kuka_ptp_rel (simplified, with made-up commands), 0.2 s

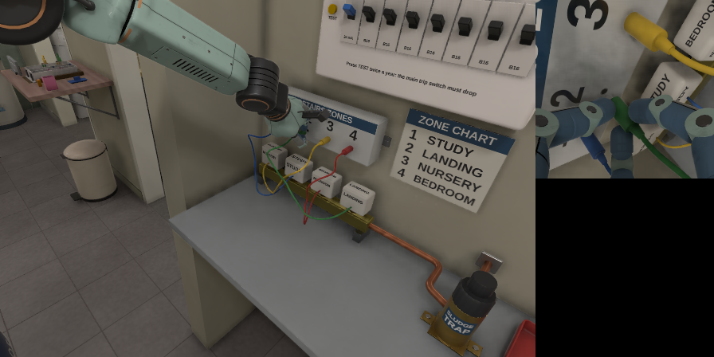R joints 19 38 77 -120 -22 -57, 739 -181 238, 75 6 -66, -66 22 -72, 13, tips 0 -17 146, 13 5 144, -13 5 144. Torso joints 290. Camera 118 -540 584, 67 48 -56, 60 -80 3

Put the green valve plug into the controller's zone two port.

PTP_REL {A1 -0.13, A2 0.87, A3 -1.99, A4 -3.86, A5 -0.68, A6 3.96}
GRIP(0.0)
